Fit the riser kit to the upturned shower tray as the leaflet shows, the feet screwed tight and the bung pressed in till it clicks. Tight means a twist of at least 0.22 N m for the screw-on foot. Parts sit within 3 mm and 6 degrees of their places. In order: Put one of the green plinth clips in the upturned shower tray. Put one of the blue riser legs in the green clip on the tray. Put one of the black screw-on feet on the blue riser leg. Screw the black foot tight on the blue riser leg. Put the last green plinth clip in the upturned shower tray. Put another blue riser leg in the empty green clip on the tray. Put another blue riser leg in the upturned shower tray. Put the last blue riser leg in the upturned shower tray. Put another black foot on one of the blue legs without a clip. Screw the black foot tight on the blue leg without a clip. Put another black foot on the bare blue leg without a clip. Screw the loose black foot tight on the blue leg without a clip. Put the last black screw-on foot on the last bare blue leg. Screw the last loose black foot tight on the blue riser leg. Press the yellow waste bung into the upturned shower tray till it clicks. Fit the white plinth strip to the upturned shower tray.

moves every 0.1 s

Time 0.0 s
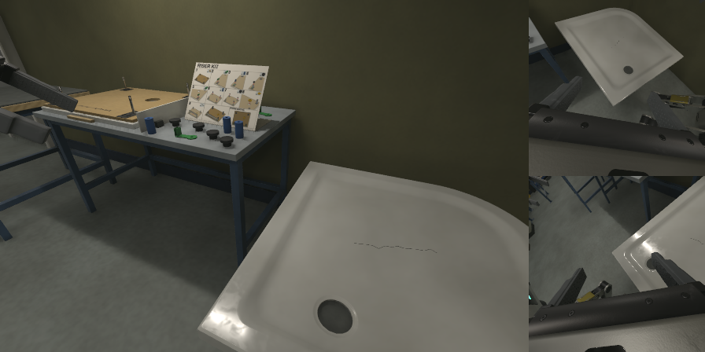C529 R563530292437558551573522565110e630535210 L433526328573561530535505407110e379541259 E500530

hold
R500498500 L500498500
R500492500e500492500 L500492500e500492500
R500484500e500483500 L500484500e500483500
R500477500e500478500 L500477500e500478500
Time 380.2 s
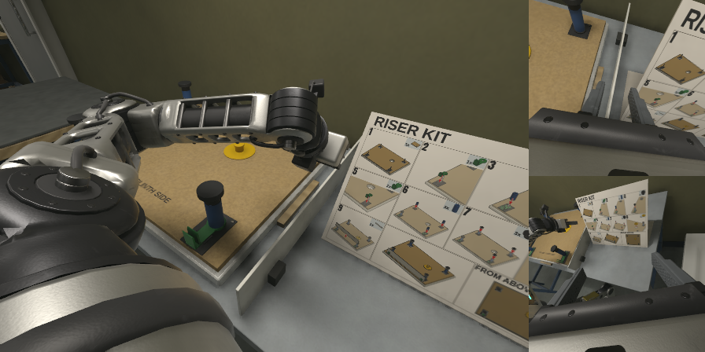C537 R592526221499558581596522485110e572532118 L532574354540570559583501444040e441548338 E550538

L500537500
L499525500
L500512500
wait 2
L500500500
hold
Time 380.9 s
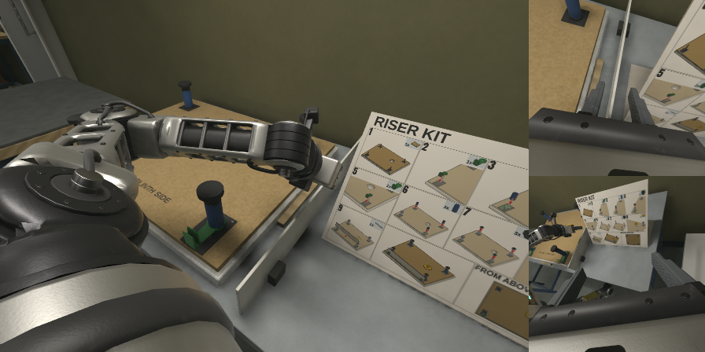C537 R592526221499558581596522485110e572532118 L532585354541571558582500443040e439550336 E550538

L501504501
L503512504
L506522508
L508531511
L508531511
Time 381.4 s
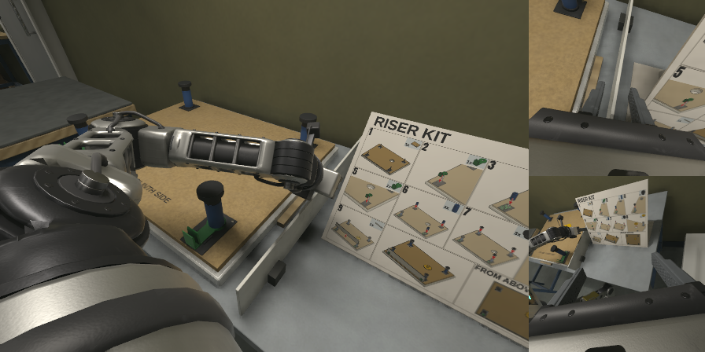C537 R592526221499558581596522485110e572532118 L534594357540571558582500443040e441554336 E550538

L506524508
L504516505
L503510504
L501506502500500501500
hold
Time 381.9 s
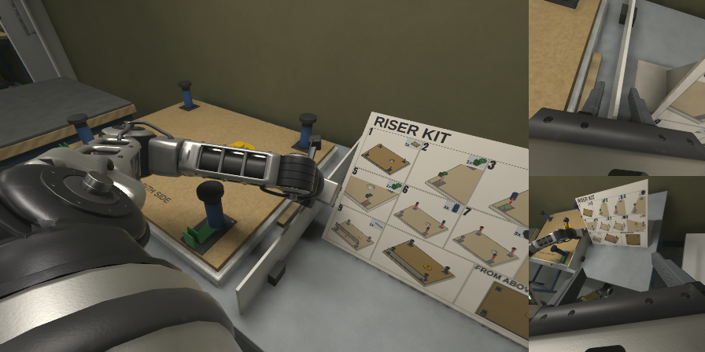C537 R592526221499558581596522485110e572532118 L536603360540571558582500443040e443558336 E550538

hold
hold
L500499500500500500460
hold
hold
hold
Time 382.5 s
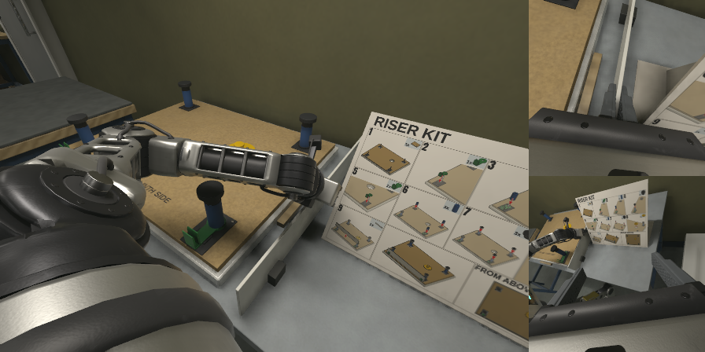C537 R592526221499558581596522485110e572532118 L536603360540571558582500443006e443558336 E550538

hold
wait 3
L500491500
L500480500e499490503
L501464500e500484505
L500453500501500499500e500485504
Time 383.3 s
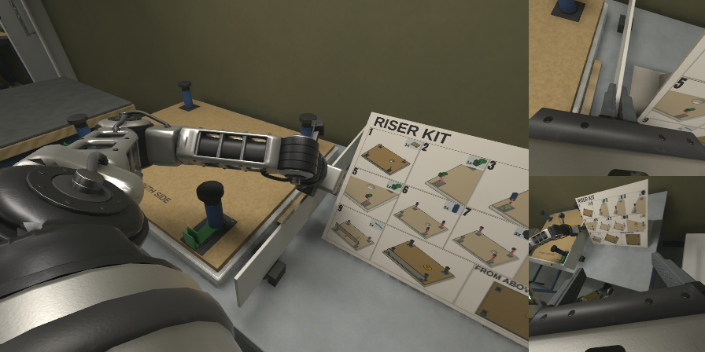C537 R592526221499558581596522485110e572532118 L536592360540572557582500443006e443554337 E550538

L500448500e501486504
L500448501
L500447501
L498448501501499500500
L491455504501497500500
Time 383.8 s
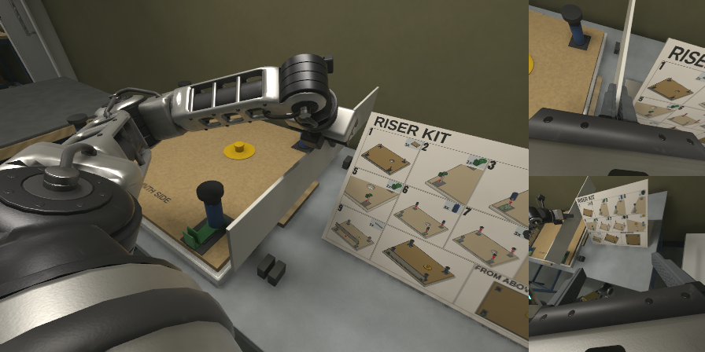C537 R592526221499558581596522485110e572532118 L535564361539571558583500444006e445547340 E550538

L482464508501494499500
L469477513501489499500
L458488516501485500500
L451495518501482500500
L448499519501481500500
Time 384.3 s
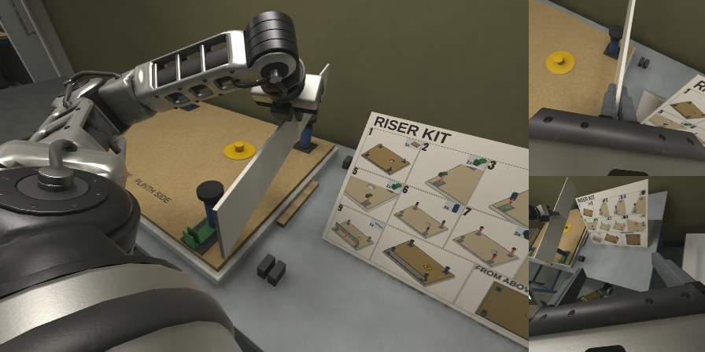C537 R592526221499558581596522485110e572532118 L514555368523571567594501467006e435540336 E550538

L448500519500482500500
L447499518500482500500
L446499516500481500500
L447500513500481500500
L447500510500481500500
